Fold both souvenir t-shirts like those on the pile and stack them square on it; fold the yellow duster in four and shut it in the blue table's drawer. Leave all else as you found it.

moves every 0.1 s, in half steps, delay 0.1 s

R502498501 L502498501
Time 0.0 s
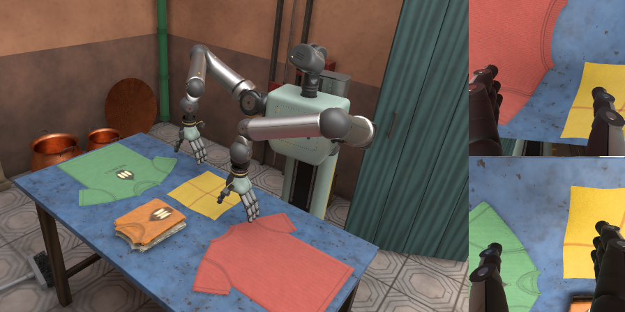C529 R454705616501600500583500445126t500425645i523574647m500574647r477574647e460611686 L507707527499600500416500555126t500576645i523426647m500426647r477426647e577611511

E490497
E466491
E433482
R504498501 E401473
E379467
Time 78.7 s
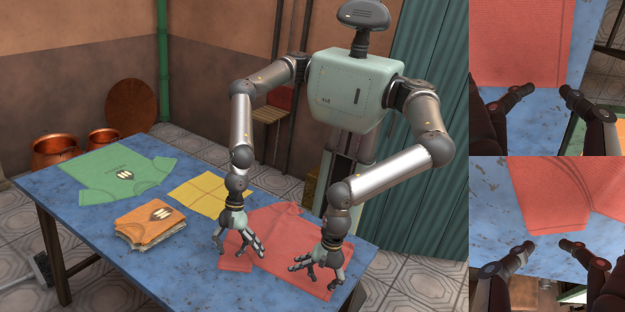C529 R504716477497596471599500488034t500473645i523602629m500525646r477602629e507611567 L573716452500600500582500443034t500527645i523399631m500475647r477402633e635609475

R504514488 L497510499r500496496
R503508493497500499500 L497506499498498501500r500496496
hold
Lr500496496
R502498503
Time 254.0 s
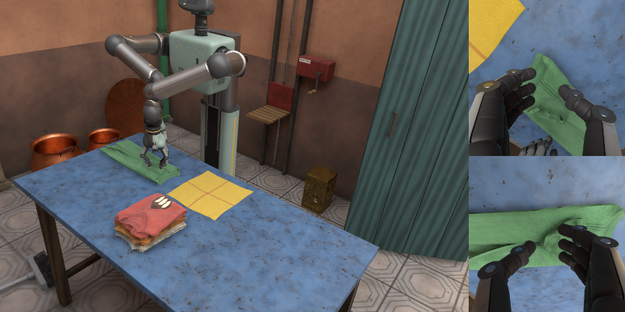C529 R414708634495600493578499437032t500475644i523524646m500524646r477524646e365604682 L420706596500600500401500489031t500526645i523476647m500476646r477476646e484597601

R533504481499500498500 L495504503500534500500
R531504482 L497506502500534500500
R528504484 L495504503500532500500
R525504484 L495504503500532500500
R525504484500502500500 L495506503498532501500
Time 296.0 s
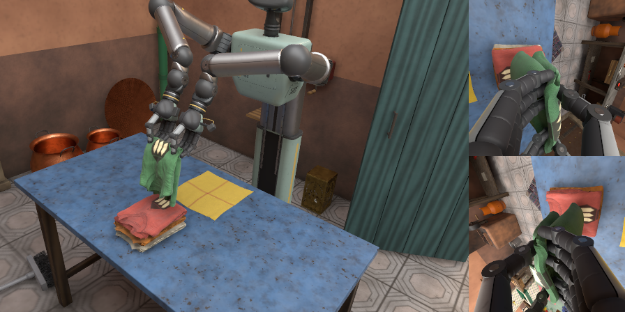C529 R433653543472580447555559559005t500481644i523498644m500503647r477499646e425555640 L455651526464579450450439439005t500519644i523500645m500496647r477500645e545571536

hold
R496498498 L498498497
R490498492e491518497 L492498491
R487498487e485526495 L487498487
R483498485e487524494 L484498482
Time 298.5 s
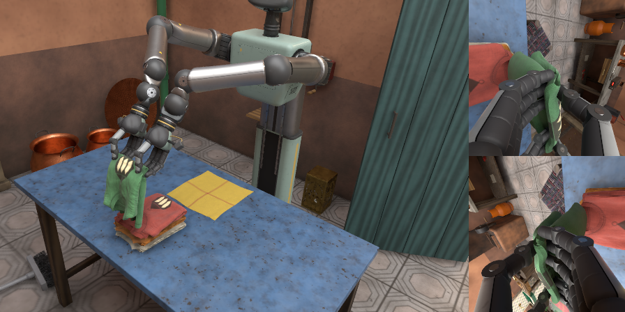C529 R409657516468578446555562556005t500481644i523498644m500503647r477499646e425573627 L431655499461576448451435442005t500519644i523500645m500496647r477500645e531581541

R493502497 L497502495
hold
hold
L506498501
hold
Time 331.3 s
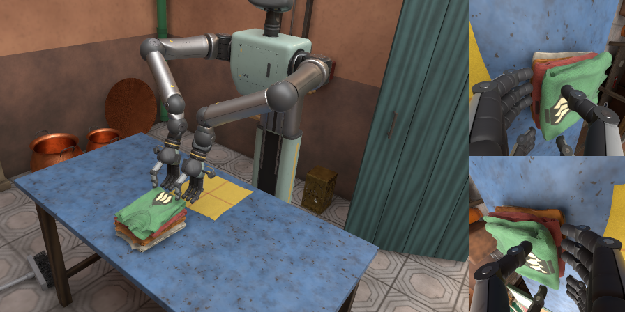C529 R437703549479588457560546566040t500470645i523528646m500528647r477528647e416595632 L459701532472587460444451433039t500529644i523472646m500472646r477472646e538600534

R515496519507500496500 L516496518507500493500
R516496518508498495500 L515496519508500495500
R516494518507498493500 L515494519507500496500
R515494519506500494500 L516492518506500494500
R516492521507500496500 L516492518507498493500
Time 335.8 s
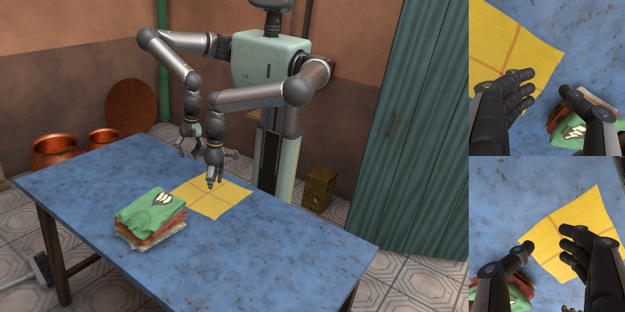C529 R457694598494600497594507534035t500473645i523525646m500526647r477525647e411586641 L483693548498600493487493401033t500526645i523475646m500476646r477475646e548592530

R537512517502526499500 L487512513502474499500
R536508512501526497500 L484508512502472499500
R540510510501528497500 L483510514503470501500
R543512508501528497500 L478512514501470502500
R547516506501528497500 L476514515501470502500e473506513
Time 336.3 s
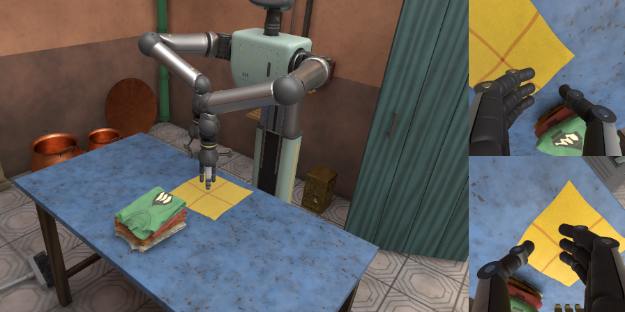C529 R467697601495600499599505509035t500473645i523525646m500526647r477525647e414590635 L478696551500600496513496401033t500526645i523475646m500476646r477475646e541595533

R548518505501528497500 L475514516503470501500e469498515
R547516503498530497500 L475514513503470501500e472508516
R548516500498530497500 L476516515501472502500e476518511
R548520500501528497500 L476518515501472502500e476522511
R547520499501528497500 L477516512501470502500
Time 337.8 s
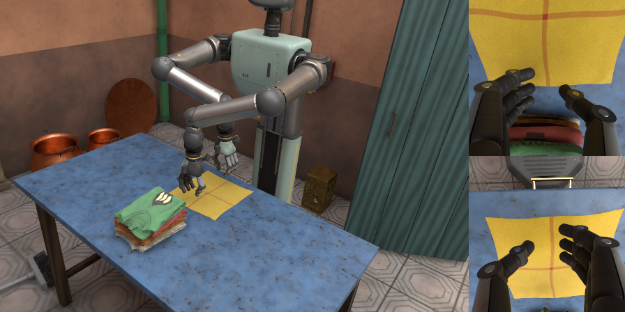C529 R495713601501600499582498443035t500473645i523525646m500526647r477525647e429610619 L464711557499600501576502435033t500526645i523475646m500476646r477475646e529608540

R507514500 L500516500501496502500
R506514501499502498500 L502514499e499522503
R506514501499504498500 L500512500500498500500
R503512501 L502512499500496500500
R503510501500502500500 L500512500499496503500
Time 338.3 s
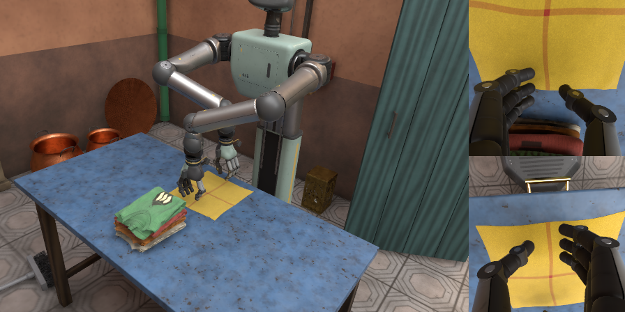C529 R497717601503600498580497440035t500473645i523525646m500526647r477525647e430614619 L464716556498600502578503437033t500526645i523475646m500476646r477475646e530612541

R501510502500502500500 L500510500
R501506502 L501504502
L501500502500500500500
hold
hold
R504500502 L501500502
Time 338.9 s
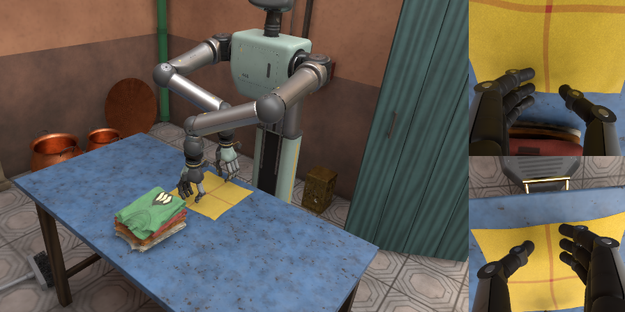C529 R497720600503600498579497439035t500473645i523525646m500526647r477525647e430616619 L463718556497600502579503439033t500526645i523475646m500476646r477475646e530614541

R506504501 L503504501
R504506500 L503506501
R504508500 L502508499
R504508500 L503508501
R504510500 L503510501
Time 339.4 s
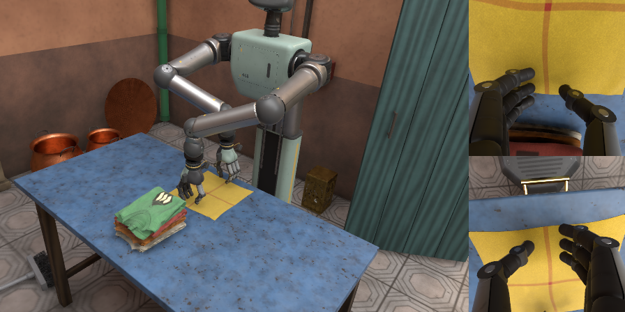C529 R498721600503600498579497439035t500473645i523525646m500526647r477525647e431617619 L464720556497600502579503439033t500526645i523475646m500476646r477475646e530615541

R503510501 L503510501
R503510501 L503508501
R503508501 L501508502
R501508502 L501508502
R501508502 L501506502
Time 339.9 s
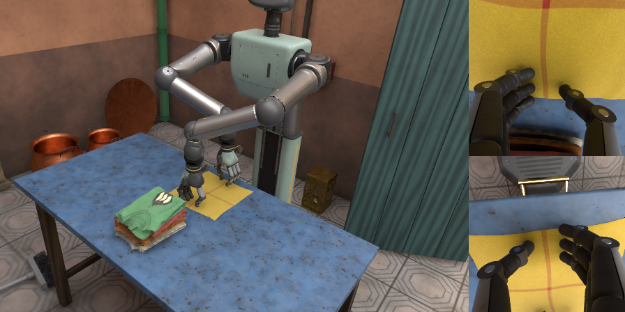C529 R498724600503600498579497439035t500473645i523525646m500526647r477525647e432619619 L464723556497600502579503439033t500526645i523475646m500476646r477475646e530616542

R501506502e502498499 L501504502
hold
L501502502t500501500
hold
hold
Rt500503500i500497500m500495499r500496500 Lt500497500i500503500m500503500r500503500
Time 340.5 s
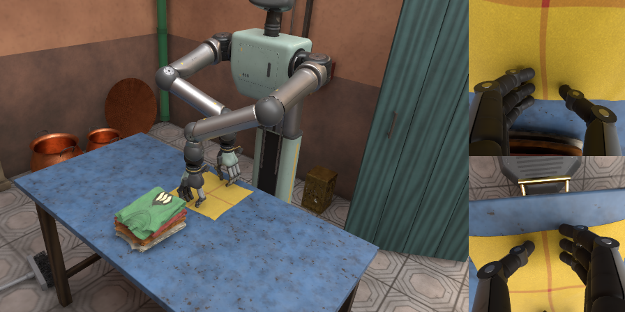C529 R498725600502600498579497439035t500473645i523525646m500526647r477525647e433619618 L464724555497600502579503439033t500526645i523475646m500476646r477475646e529617542

Rt500505500i500496500m500494499r500495500 Lt500496500i500504500m500504500r500504500
Ri500496500m500494500r500495500 Li500504500m500504500r500504500
Rt500505500i500496500m500495500r500495500 Lt500496500i500504500m500504500r500504500
Rt500505500i500496500m500495500r500495500 Lt500496500i500504500m500504500r500504500
Ri500496500m500495500r500495500 Li500504500m500504500r500504500
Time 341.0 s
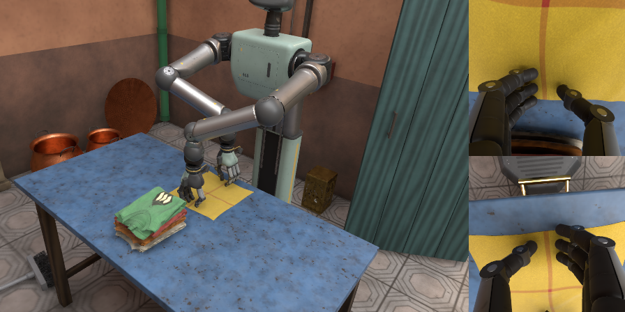C529 R498725600502600498579497439023t500478645i523520646m500519647r477519647e433619618 L464724555497600502579503439024t500522644i523480646m500480646r477480646e529617542

Rt500504500i500496500m500495500r500495500 Lt500496500i500504500m500504500r500504500
R501502502t500504500i500496500m500495500r500495500 Li500504500m500504500r500504500
Rt500504500i500496500m500495500r500495500 Lt500496500i500504500m500504500r500504500
Rt500504500i500496500m500495500r500495500 Li500504500m500504500r500504500
Rt500504501i500496500m500495500r500495500 Lt500497500i500504500m500504500r500504500
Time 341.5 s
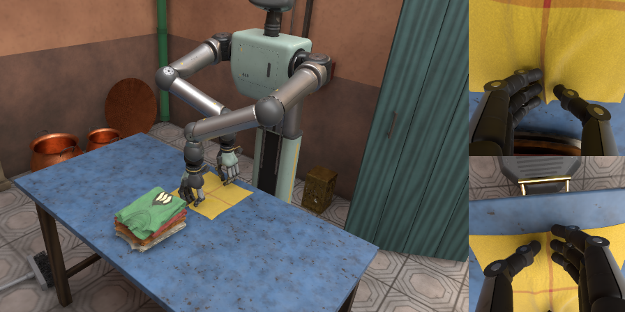C529 R498725600502600498579497439011t500483644i523514646m500511647r477512647e432619618 L464724555497600502579503439014t500518644i523485646m500486646r477485646e529617542

Ri500496500m500495500r500495500 Lt500497500i500504500m500504500r500504500
Rt500504501i500496501m500495500r500495500 Lt500497500i500504500m500504500r500504500
Rt500504500i500496500m500494500r500494500 Lt500497501i500504500m500504500r500505500
Rt500505500i500495500m500494500r500494500 Lt500497501i500504500m500504500
Rt500505500i500494500m500494499r500494500 Lt500497500i500504500m500505500r500505500
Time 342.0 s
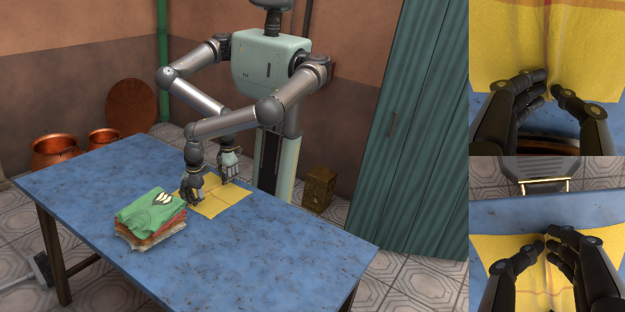C529 R498725600503600498579497439001t500488645i523509647m500506648r477505647e432619618 L464724555497600502579503439004t500514644i523491646m500492646r477491646e530617542

Rt500501500i500495500m500498499 Lt500496500i500505500m500505500r500505500
Ri500494499 Lt500495500i500505500m500505500r500505500
Rt500505498i500499499m500495498r500498499 L500502504t500501500i500505500m500506499r500505500
Rt500509497i500498499m500492498r500496498 Lt500499500i500501500m500503499r500501500
Rt500512495i500497498m500490496r500494497 Lt500494498i500503499m500505498r500502499
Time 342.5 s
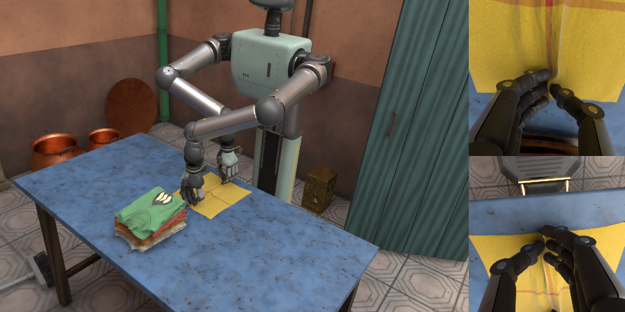C529 R498725600503600498579497439000t500488645i523502646m500506648r477500647e432619618 L464724556497600502579503439001t500514645i523496647m500495648r477498647e529617542

R501504502t500513495 Lt500489496i500505497m500506497r500503498
Lt500487495i500506497m500508497r500504498
hold
Lm500509496
hold
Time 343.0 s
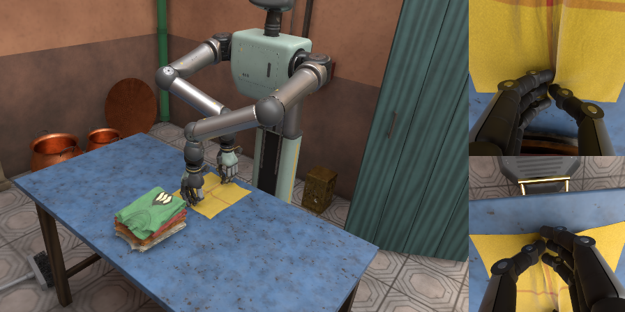C529 R498725600503600498579497439000t500489645i523500644m500506648r477498646e432619619 L464724556497600502579503439000t500511645i523499645m500494648r477502645e529617542

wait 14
R501500502 L501498502
R501496502501502502500 L500492500499500498500
R501490502502500503500 L500486500498500497500
R502486503502500503500 L498480501498500497500
R503482505502500503500 L501478502
R505480504 L501478502497500499500
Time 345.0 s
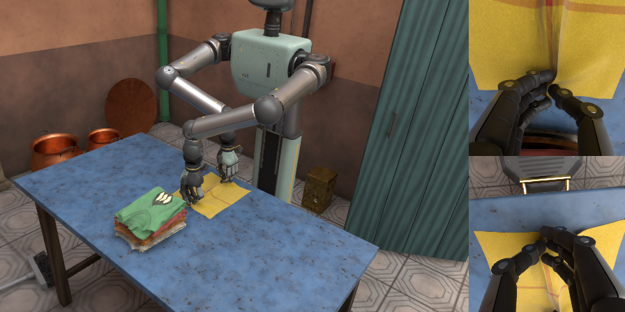C529 R498723600501600499579499439000t500489645i523499644m500507648r477497645e433618617 L464721556499600501579501439000t500511645i523499645m500493648r477502645e528615542

R502478503501500502500 L502478499
R502478503501500502500 L500476500
R500480504 L499476503
R502480506 L499478503
R502480506501500502500e505478492 L499480503501500502500
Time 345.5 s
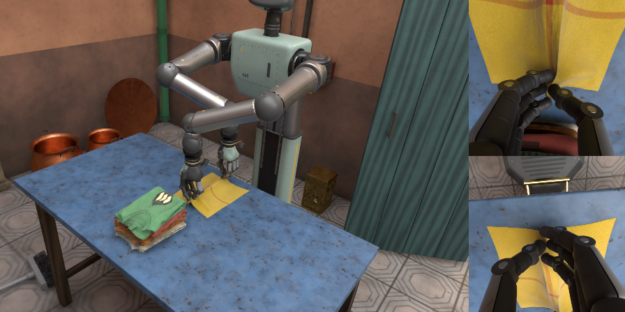C529 R498718600499600500579500439000t500489645i523499644m500507648r477497645e434614616 L464715556499600500579501439000t500511645i523499645m500493648r477502645e529612541

R500480504e505468490 L499482503
R502482503e506470491 L501484502
R503486505e504478495 L501486502
Re499486498
hold
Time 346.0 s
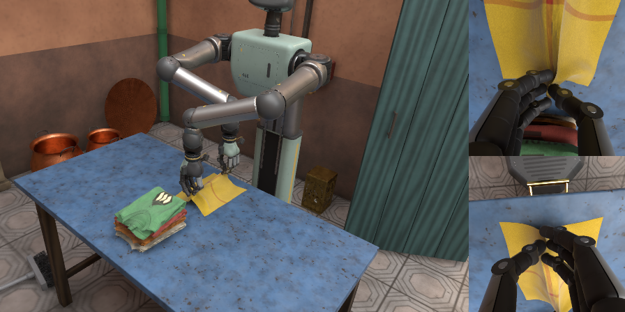C529 R498713601499600500579501439000t500489645i523499644m500507648r477497645e435607614 L463711556499600501579501439000t500511645i523499645m500493648r477502645e530610540

hold
L500498500
hold
R501498502 L500496500
R501490502 L501490502
R502484503501502502500 L501484502501500502500
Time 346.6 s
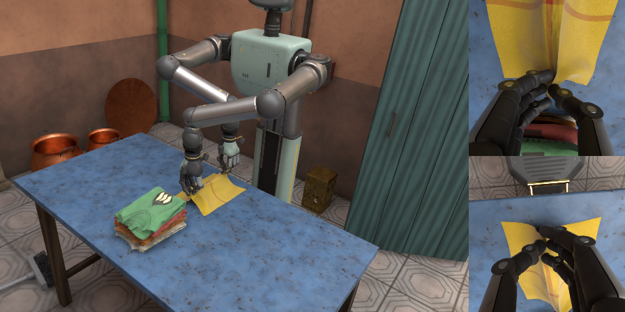C529 R498712601499600501579501439000t500489645i523499644m500507648r477497646e435606614 L463710556499600501579501439000t500511645i523499645m500493648r477502645e530610540

R502478503 L501478502
R500476504501500502500 L501474502
R499474506 L499472503501500502500e501480497
R500472507503500501500e502466496 L499472506e499470498
R500470507e509450492 L499470506501500502500e496464498
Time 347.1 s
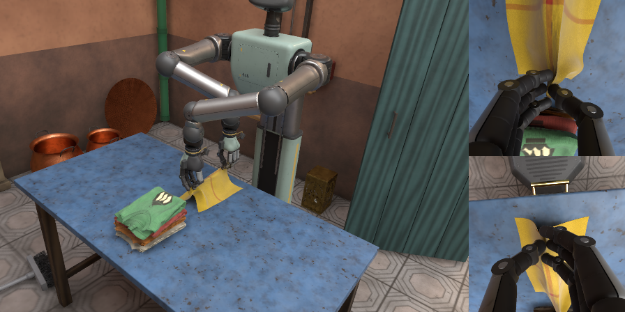C529 R498706601498600502579503439000t500489645i523499644m500507648r477497646e435602614 L463704557497600502579503439000t500511645i523499645m500493648r477502645e531606539

R501470509501500502500 L497470507e497472502
R499470510502500503500 L497470507501500502500
R498472511 L497470509502500503500
R494470513502500503500 L493470512502500503500
R490470518503500505500e504462502 L488468515503500505500
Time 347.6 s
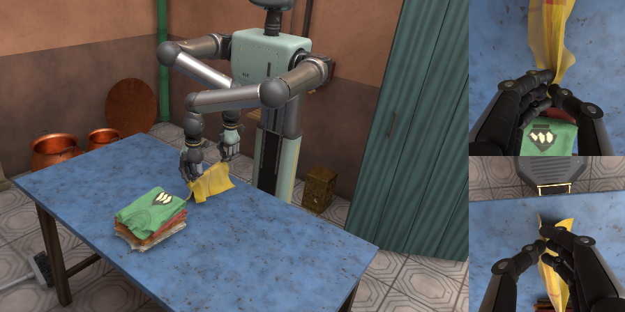C529 R497698603496600503579505439000t500489645i523499644m500507648r477497646e436593613 L462696559495600503579506439000t500511645i523499645m500493648r477502645e531599538

R486470523503500505500e503448505 L485470521503500505500
R486472526505502504500e497456509 L484472522503500505500
R481478526505502504500 L480476525503500505500
R480486527503500505500 L478484526505500504500
R480492527503500505500 L477492524505500504500
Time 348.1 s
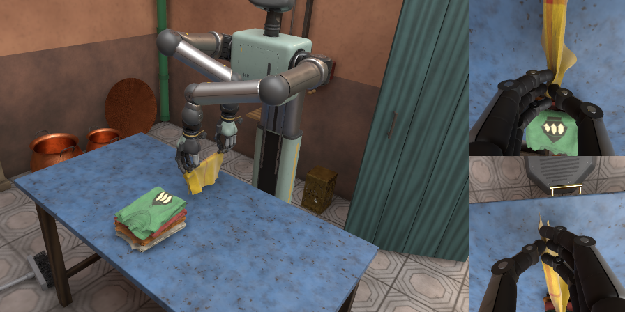C529 R492691609491599506579511439000t500489645i523499644m500507648r477497646e436582614 L457689565491599507579511440000t500511645i523499646m500493648r477502645e531597539

R480498525505500504500 L479498523503500505500
R482502524505500504500 L481500522
R484502522503500505500 L481502522503500505500
R484502522503500505500 L481502522503500505500
R484504522503500505500 L481504519503500505500
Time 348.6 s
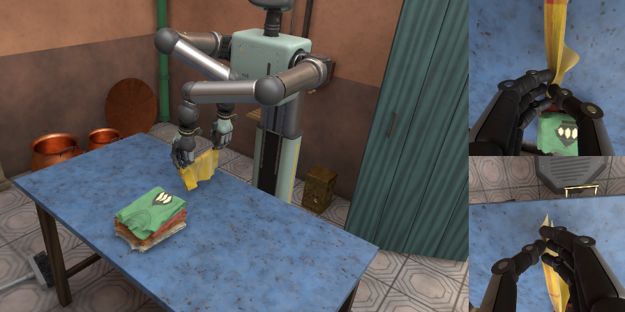C529 R486691615487599510578516440000t500490645i523499644m500507648r477497646e434581616 L452689571487599510578516440000t500511645i523499646m500493648r477502645e528598541

R482506521503502505500 L481506519503500505500
R483508518 L485506517e487504509
R486508516504500502500 L485506514502500503500e489500509
R491506515 L487506513e488506508
R497504509501500502500
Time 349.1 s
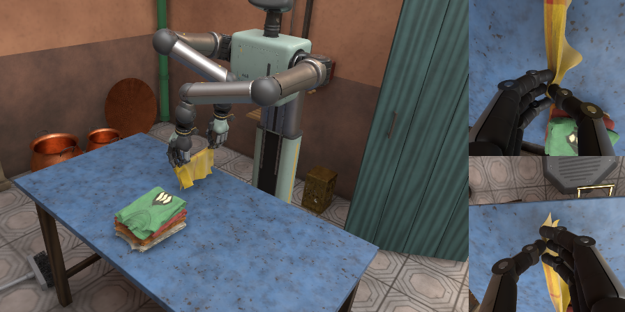C529 R481693620484598513578520440000t500490645i523499644m500507648r477498646e432582618 L447691575484598512578520441000t500511645i523499646m500493648r477502645e525600543

L499502503
hold
Ri500499500
hold
hold
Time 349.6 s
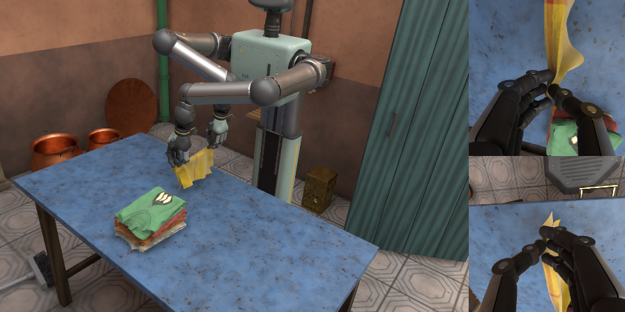C529 R481693621483598513577521440000t500490645i523499644m500507648r477498646e432583618 L446691576484598513578520440000t500511645i523499646m500493648r477502645e524600543

hold
hold
hold
hold
hold
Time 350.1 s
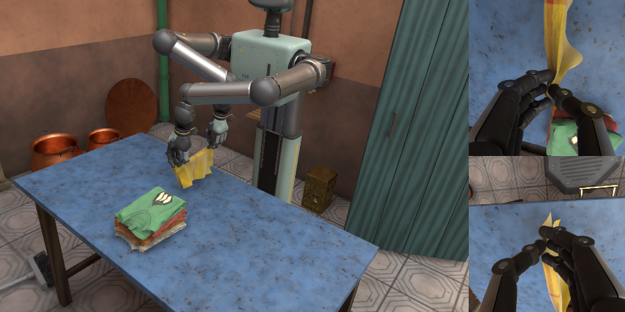C529 R481693621483598513577521440000t500490645i523499644m500507648r477498646e432583618 L446691576484598513578520440000t500511645i523499646m500493648r477502645e524600543

hold
hold
R506506498 L505504497
R508510497 L507510496501500502500
R509512496501500502500 L509512492
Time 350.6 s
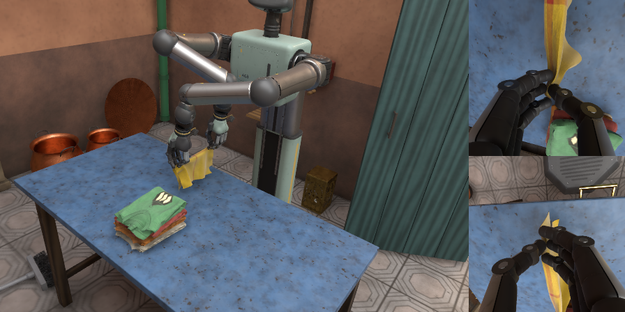C529 R481694620483598513577521440000t500490645i523499644m500507648r477498646e432583617 L447692576484598513578520440000t500511645i523499646m500493648r477502645e525600543

R511514495 L511514491
R515514493e513510487 L512514492499500503500
R515514493e517508486 L513514491
R516514492501500502500e516510485 L515512490501500502500
R517514489 L517512489
